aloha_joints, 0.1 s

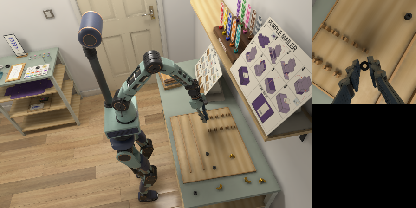R joints 17 34 23 116 -65 33 -77, 534 -65 109, 26 -28 -92, -72 -69 1, 20. Torso joints 426. Base. Camera 222 -1045 1399, 0 68 -73, 98 -14 -12
[0.304, 0.594, 0.405, 2.032, -1.127, 0.570, -1.348, 0.14, 0.426, 0.000, 0.000, 0.000]

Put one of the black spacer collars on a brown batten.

[0.214, 0.568, 0.445, 2.071, -1.122, 0.583, -1.307, 0.06, 0.426, 0.000, 0.000, 0.000]
